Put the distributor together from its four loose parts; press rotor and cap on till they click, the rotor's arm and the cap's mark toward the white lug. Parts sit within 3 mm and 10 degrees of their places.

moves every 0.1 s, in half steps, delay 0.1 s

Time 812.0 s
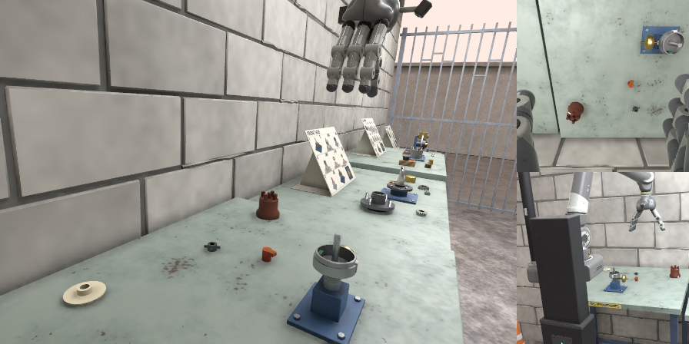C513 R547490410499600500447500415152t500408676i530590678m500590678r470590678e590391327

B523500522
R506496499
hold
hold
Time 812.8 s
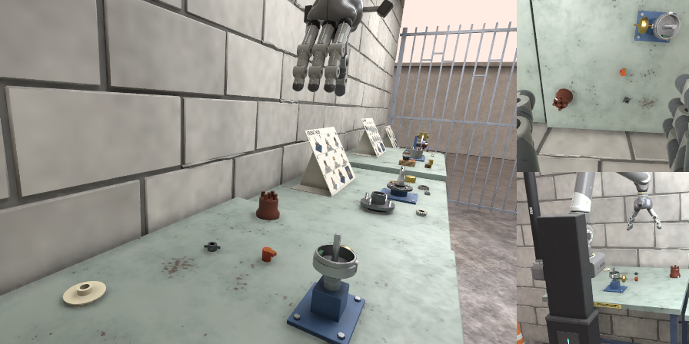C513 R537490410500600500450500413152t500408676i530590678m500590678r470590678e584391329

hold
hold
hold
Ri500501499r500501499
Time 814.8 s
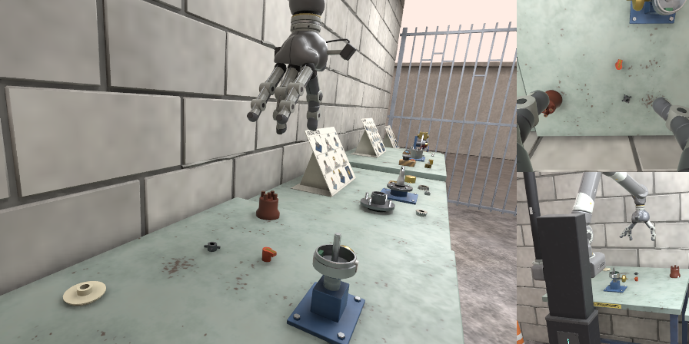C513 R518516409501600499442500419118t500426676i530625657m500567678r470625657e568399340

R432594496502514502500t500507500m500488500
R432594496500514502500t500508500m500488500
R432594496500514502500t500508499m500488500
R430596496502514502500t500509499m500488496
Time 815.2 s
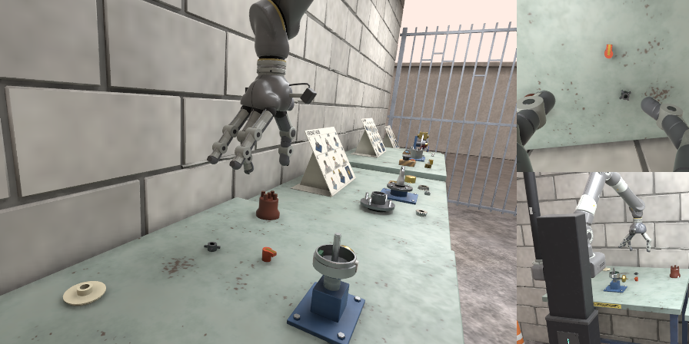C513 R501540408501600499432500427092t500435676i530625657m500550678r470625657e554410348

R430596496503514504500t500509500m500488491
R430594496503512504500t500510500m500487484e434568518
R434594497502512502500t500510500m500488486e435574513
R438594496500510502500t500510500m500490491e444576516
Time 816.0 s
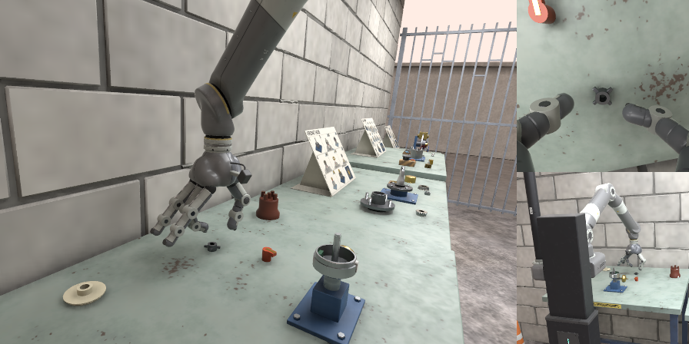C513 R481574407500600499424500435048t500459667i530625657m500530660r470625657e532438355

Rt500508495m500498500
Rt500502503i500496504m500491497r500496504
Rt500496503i500501500m500499500r500501500
Rt500500497m500502500
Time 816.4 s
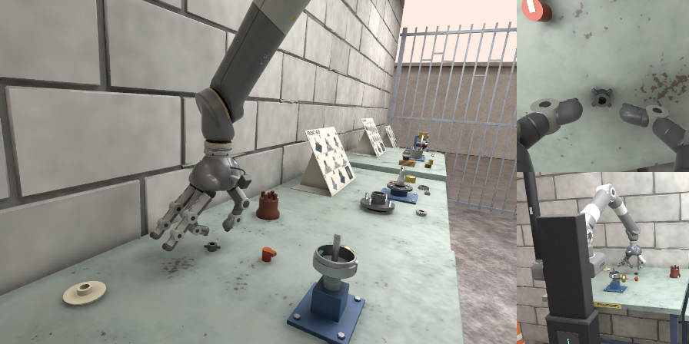C513 R481574407500600500424500435037t500465662i530624658m500525659r470624658e532438355

R500506500i500501499r500501499
R500522500500496500500t500503497
R500534500500494500500t500502499
R500532500t500502500i500502498r500502498
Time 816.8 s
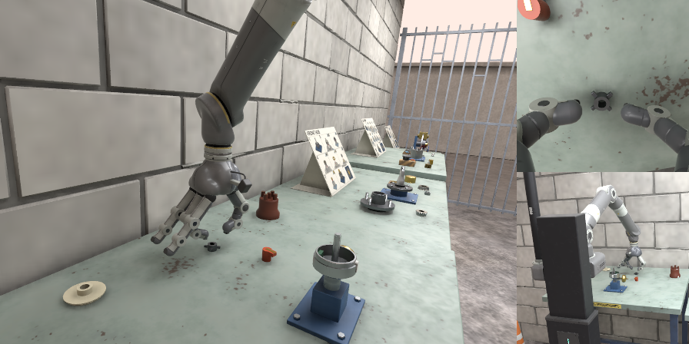C513 R481579407500600500425500433040t500466658i530623659m500530660r470623659e531441357

R500522500t500502500
R500510500
hold
hold
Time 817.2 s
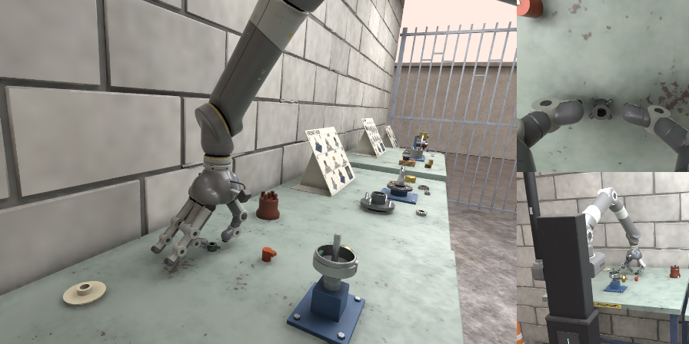C513 R480582407500600500426500433038t500468658i530623659m500530660r470623659e530443357

R502500500t500502500i500502498m500498501r500502498
R500502500t500505500m500496501
Rm500495500
Rt500504500m500495500
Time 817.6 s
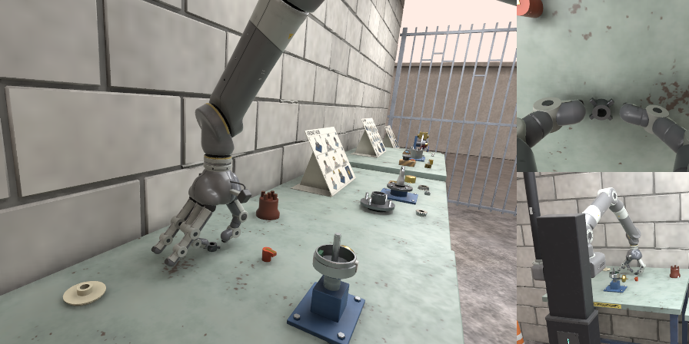C513 R480582407500600500426500433032t500471658i530622659m500527660r470622659e530443358

Rt500503500m500495500
Rt500503500m500495500
Rm500495500
Rt500504500m500495500
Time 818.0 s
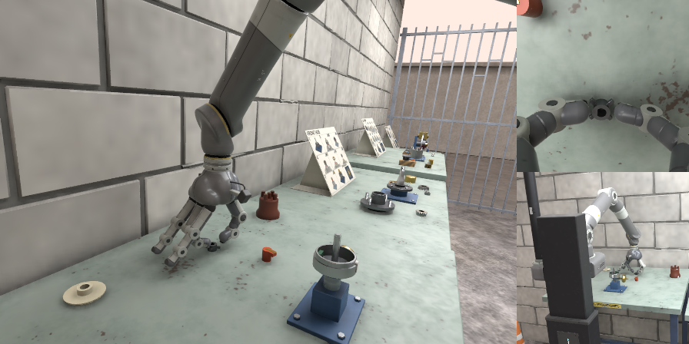C513 R480582407500600500426500433023t500474658i530622660m500521660r470622660e530443358

Rm500495500
Rt500504499m500495500
Rt500504499m500495500
Rt500504499m500495500
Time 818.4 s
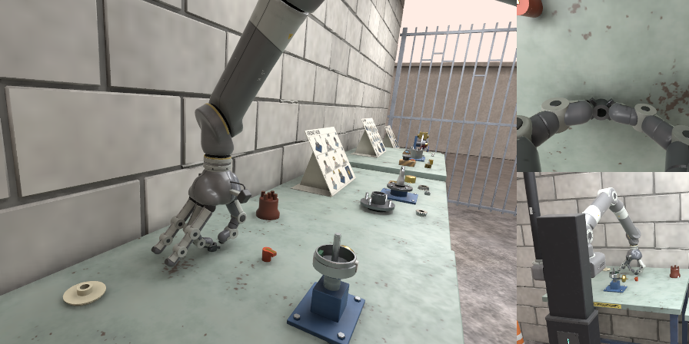C513 R480582407500600500426500433014t500478658i530622660m500515660r470622660e530443358

Rt500504500m500495500
Rt500504500m500495500
Rt500504500m500495500
Rt500505500m500496500
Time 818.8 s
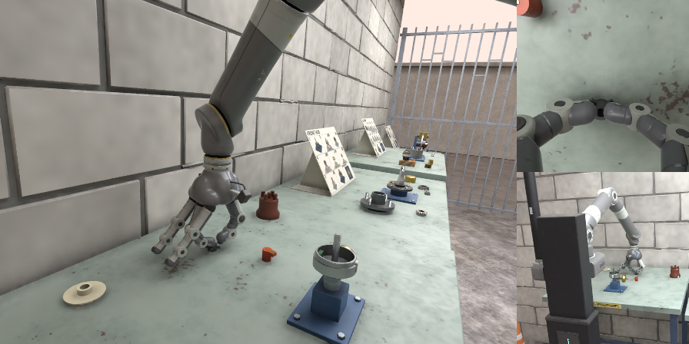C513 R480582407500600500426500433004t500482658i530622660m500510660r470622660e530443358

R502486500t500505500
R502464500t500505500
R514450489500504500500t500505500
R531446473500512498500t500505500
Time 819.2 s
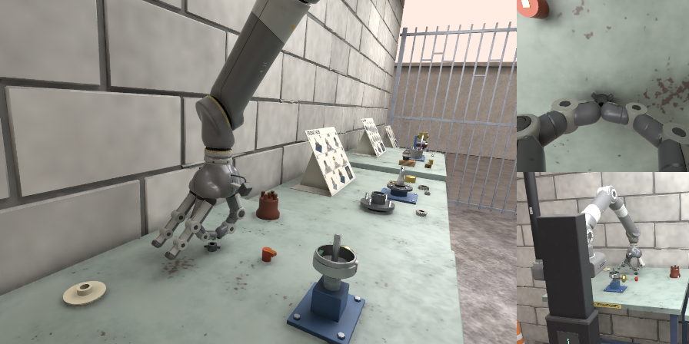C513 R482575406499600500425499434000t500487659i530622660m500508661r470622660e532438356

R552448455500528498500t500501498i500502498m500496498r500502498
R569452439500544500500t500503497i500499500m500492496r500499500
R578454433500554500500t500506495i500496504m500488493r500496504e530424437
R580452431498558498500i500493505m500488493r500493505e531428432
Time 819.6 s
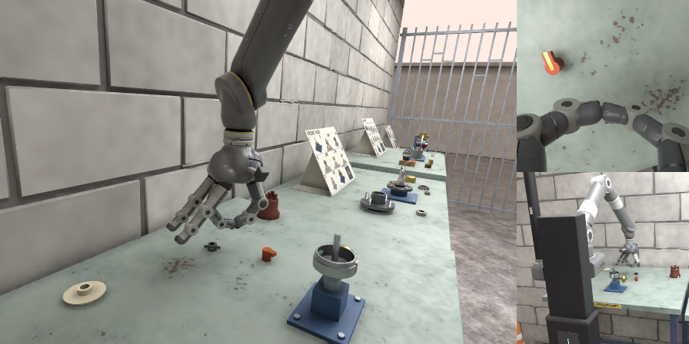C513 R496564394499600501408499460000t500488658i530618663m500506660r470618663e539421344

R580454431498558498500t500507496i500493505r500493505
R582454430500558498500i500492506r500492506
R582454430499558496500i500492505r500492505
R580454431498558498500i500492505r500492505
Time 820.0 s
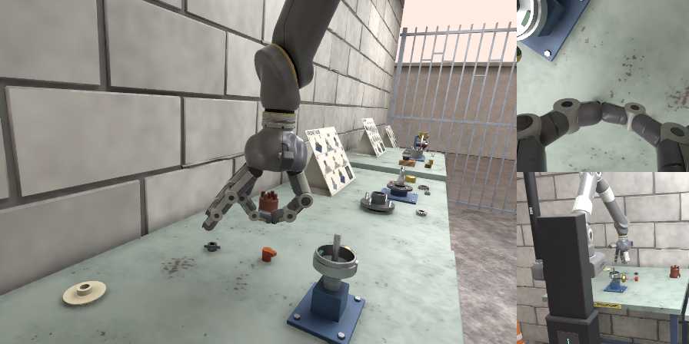C513 R514554378499600501400499504000t500488658i530610669m500506660r470610669e549405330

R580454432498558498500i500496502r500496502
R582454432497558496500i500495503r500495503
R573458436497546496500i500494503r500494503
R561466447500530498500
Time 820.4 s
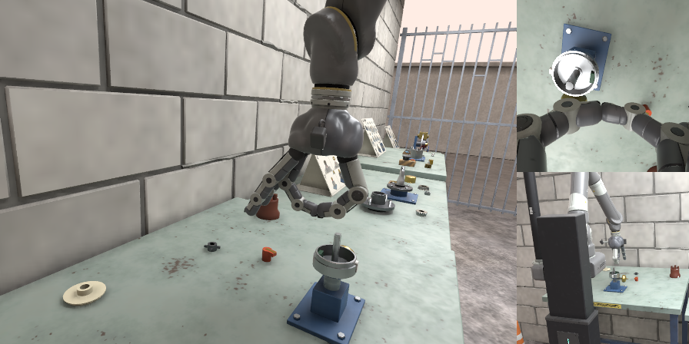C513 R531544363499600500411499545000t500488658i530603673m500506660r470603673e566394317

R544486464500516498500i500496502r500496502
R525508481i500496502r500496502
R509516492
R502510498i500497501r500497501
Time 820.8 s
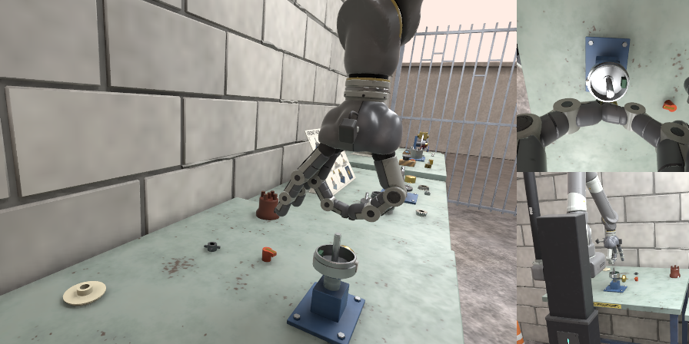C513 R538544358499600500414499551000t500488658i530598675m500506660r470598675e572392315

R500502500
R500500500i500498500r500498500
Ri500499500r500499500
hold
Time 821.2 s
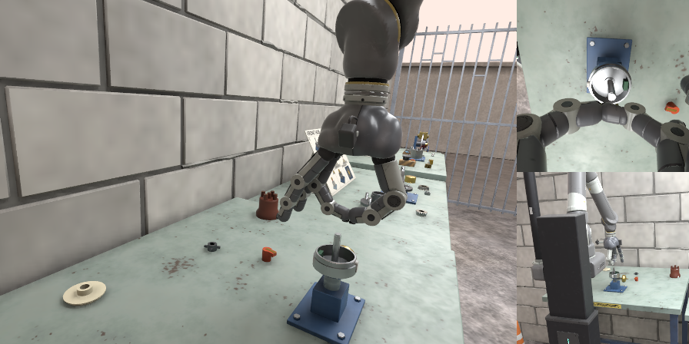C513 R538544358500600500414500551000t500488658i530595676m500506660r470595676e571392315

hold
R492492510t500506497m500490494
R478488521500496500500t500499499i500509496m500499497r500509496
R457494538500486500500t500488500i500520489m500514500r500520489
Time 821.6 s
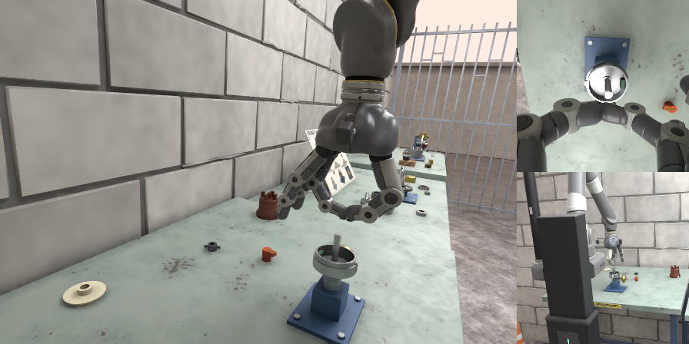C513 R536543360500600500413500550000t500488658i530596675m500506660r470596675e570392315

R438504554500474500500t500483502i500528482m500523501r500528482e441526520
R427518562500460498500t500482502i500522484m500521501r500522484
R422528567500450500500
R422536567500448502500t500493501
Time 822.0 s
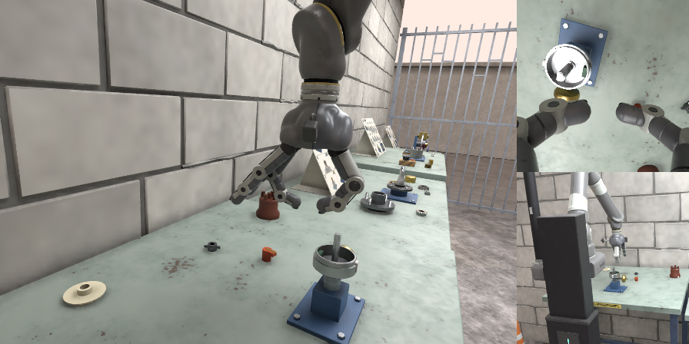C513 R520546373501600500403501523033t500471659i530623658m500527660r470623658e555400323

R426540566500446502500m500502500
R426540566500446502500t500499499
R424542567500446502500
R424542567500446502500
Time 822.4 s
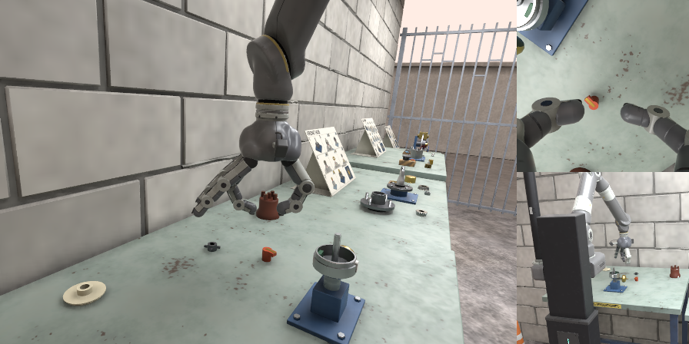C513 R503555388501600499402501481037t500468658i530625657m500529660r470625657e543412337

R424542567501446504500
R424542567501448504500e464568554
R427542564502450502500
R434546556502460502500
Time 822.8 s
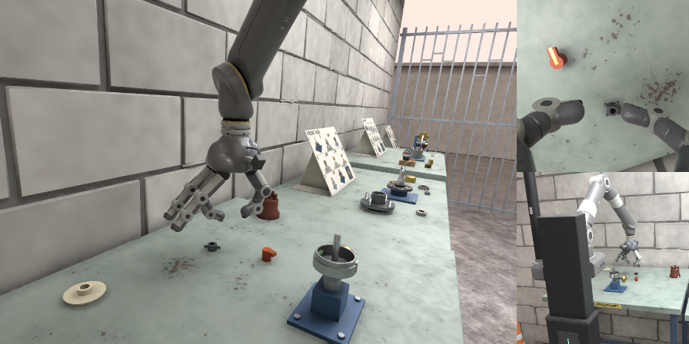C513 R487565403501600499418501443037t500468658i530625657m500529660r470625657e535429349

R446548546501476504500
R467544529501488504500
R486536513
R496520503
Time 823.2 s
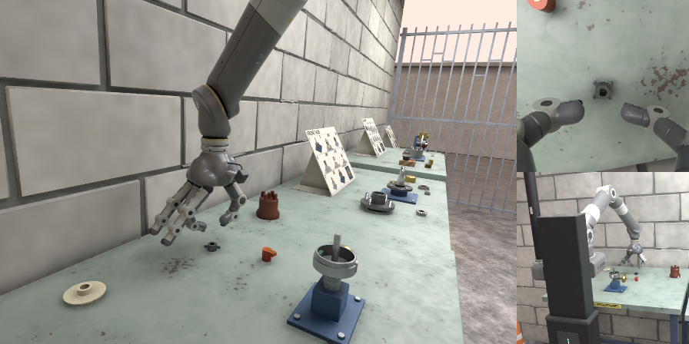C513 R479575410501600499425500434037t500468658i530625657m500529660r470625657e531441356

R500506500
hold
hold
R500518500
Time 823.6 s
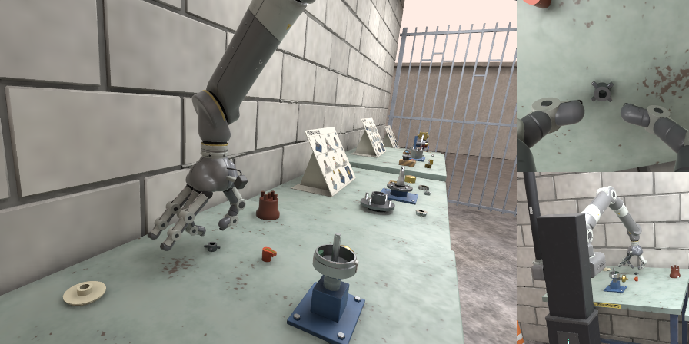C513 R479575410500600500425500434037t500468658i530625657m500529660r470625657e530441356

R502534500
R502538500
R500528500
R500514498
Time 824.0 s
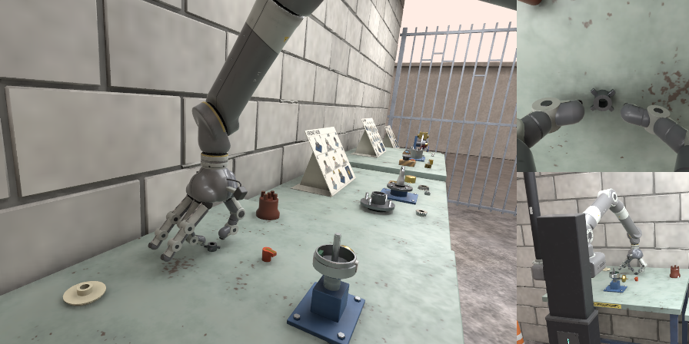C513 R479583410500600500425500434037t500468658i530625657m500529660r470625657e529446358

hold
hold
hold
R500502500t500505500m500496500
Rt500506500m500495500
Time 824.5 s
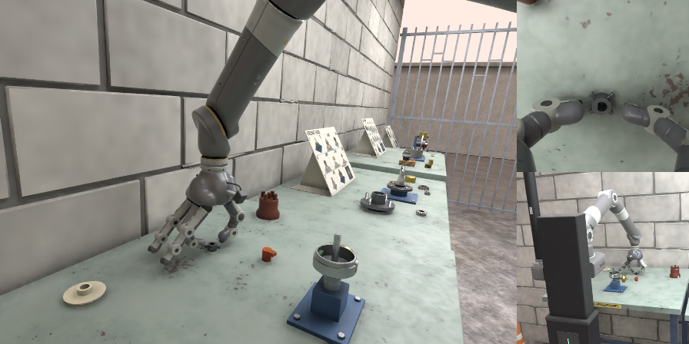C513 R479583409500600500425500434036t500469658i530625657m500529660r470625657e529446358

R500502500m500495500
Rm500495500
Rt500502500m500495500
Rt500502500m500495500
